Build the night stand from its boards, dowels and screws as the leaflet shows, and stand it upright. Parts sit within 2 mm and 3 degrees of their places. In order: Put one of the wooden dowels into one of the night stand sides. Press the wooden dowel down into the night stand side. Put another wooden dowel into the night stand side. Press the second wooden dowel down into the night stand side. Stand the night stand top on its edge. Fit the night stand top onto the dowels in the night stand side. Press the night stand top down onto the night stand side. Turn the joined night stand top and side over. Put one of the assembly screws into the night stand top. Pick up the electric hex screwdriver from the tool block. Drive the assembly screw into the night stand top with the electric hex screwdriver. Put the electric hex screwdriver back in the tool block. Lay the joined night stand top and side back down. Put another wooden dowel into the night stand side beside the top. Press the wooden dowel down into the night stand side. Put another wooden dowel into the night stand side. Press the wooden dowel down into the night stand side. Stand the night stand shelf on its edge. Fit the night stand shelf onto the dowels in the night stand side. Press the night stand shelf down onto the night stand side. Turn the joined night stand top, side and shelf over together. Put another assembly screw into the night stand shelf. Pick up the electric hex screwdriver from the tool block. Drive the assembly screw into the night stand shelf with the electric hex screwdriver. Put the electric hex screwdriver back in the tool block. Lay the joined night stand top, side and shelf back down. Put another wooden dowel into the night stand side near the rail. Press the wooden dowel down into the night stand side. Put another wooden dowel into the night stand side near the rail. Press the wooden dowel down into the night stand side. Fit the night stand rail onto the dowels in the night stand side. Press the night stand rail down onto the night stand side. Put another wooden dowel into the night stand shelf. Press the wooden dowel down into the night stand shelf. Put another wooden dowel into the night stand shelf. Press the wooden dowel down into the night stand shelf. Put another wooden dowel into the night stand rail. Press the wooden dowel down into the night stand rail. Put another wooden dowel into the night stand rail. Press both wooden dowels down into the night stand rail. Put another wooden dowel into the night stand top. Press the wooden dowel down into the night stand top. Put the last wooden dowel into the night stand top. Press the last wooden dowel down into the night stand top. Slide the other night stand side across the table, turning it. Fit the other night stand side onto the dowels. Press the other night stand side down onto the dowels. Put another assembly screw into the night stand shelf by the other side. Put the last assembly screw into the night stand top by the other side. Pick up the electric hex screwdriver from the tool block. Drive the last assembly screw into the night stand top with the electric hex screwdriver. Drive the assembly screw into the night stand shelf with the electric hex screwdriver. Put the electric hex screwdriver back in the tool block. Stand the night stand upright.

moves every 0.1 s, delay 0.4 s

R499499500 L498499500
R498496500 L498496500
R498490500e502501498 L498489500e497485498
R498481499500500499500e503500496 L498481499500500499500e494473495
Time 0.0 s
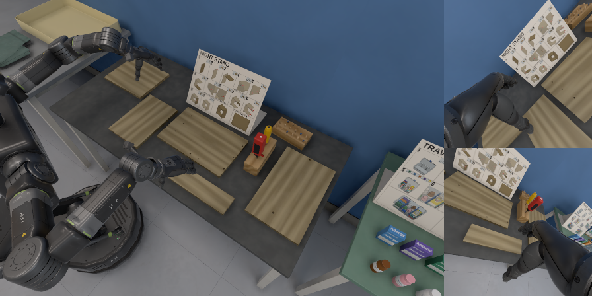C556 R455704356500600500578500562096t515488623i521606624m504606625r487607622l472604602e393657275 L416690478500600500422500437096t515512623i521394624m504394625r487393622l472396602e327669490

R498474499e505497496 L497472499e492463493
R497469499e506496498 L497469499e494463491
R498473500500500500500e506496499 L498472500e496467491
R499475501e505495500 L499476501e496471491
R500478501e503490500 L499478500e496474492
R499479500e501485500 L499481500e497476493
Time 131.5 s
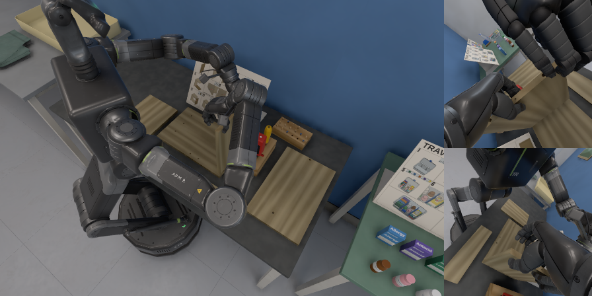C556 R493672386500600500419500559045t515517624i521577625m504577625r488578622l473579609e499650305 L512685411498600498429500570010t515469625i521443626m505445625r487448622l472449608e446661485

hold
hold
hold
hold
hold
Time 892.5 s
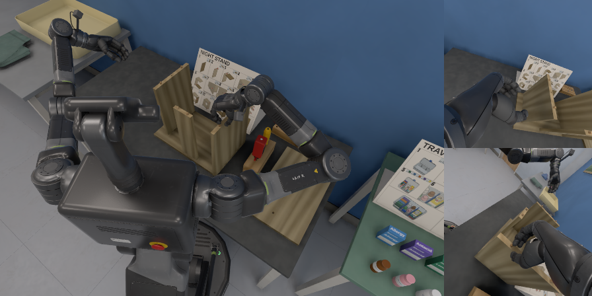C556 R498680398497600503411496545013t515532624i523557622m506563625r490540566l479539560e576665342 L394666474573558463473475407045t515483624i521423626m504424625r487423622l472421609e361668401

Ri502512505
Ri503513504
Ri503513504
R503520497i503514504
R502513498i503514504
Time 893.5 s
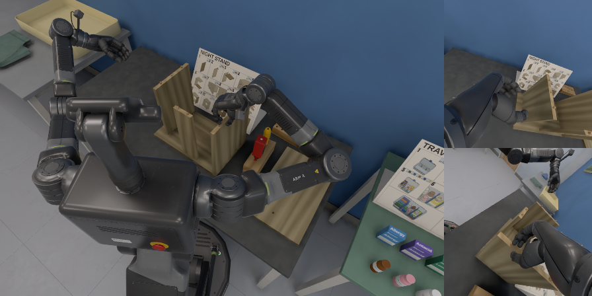C556 R499679397497600502411497545015t515532624i523560626m506563625r490540566l479539560e576665342 L395666474572558463473475407045t515483624i521423626m504424625r487423622l472421609e361668401

R501482498i498490497
Ri499493498
hold
Ri500499500
hold
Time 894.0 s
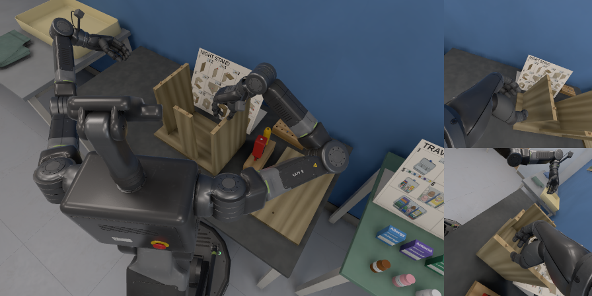C556 R500670398500600500410500544019t515531624i525567627m506563625r490540566l479539560e574662347 L395666474572558463473475407045t515483624i521423626m504424625r487423622l472421609e361668401

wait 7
Lt499505501i499494501m500508497r500504499l500501500
Lt499515501i497483501m501525482r501521490l502512498
Lt500524500i495476499m501529466r502535470l505532486
Lt501523498i496479497m502522457r503530453l507538464
Li497488497m501509472r502515461l505525458
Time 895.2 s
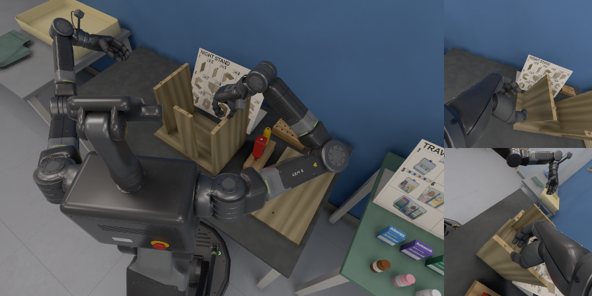C556 R500670398500600500410500544016t515531624i524563626m506563625r490540566l479539560e574662348 L395666474572558463473475407045t515483624i521423626m504424625r487423622l472421609e361668401

Lt500506498m501502485r501502477l501507468
Lm500500495
Lm500500497r500499496
Lr500500498l500500498
Lr500500499
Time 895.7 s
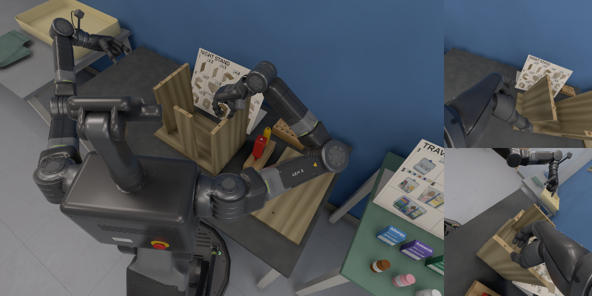C556 R500670398500600500410500544016t515531624i524563626m506563625r490540566l479539560e574662348 L395666474572558463473475407070t515511624i515395624m506457579r490461572l479462569e361668401

Rt500496501i500505501m500497498
Rt499484503i498519503m499486487
Rt499469502i496532501m499480469
Rt500463498i493534497m500486461
Rt501472496i494524495m501497467
Ri495511496m501500483
Rm500499494
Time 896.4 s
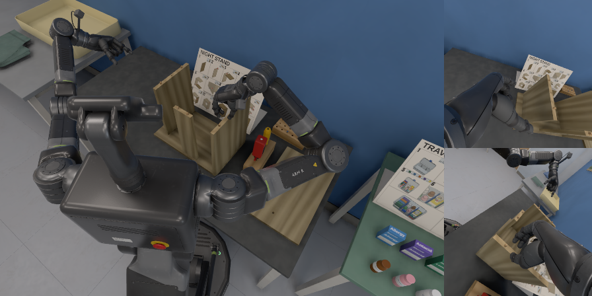C556 R500670398500600500410500544022t515526626i524570627m506557621r490540566l479539560e574662348 L395666474572558463473475407071t515512623i515395624m506457575r490460566l478461560e361668401

Rm500499496
Ri500501500
hold
R500496498 L500495498
R500488498e496498504 L500488498e504489500
